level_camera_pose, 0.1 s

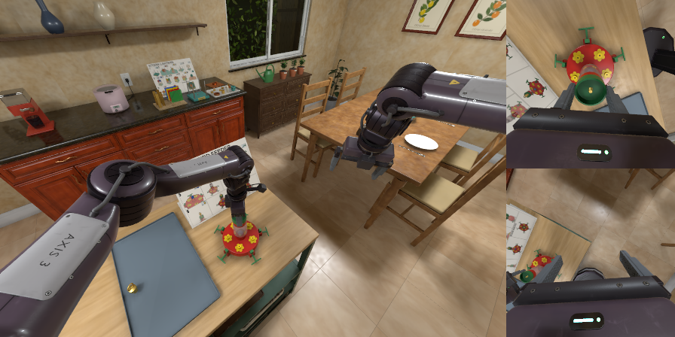R 304 391 430, 9 96 28, 95 1 -32, 110. L -55 628 429, 0 100 -1, 8 -1 -100, 57. Base. Camera 804, 0 66 75, 100 0 0
R576598357509596528595501468110 L486657357500600499508499400057 B500500500

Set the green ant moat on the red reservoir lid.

L486657357500600499508499400070
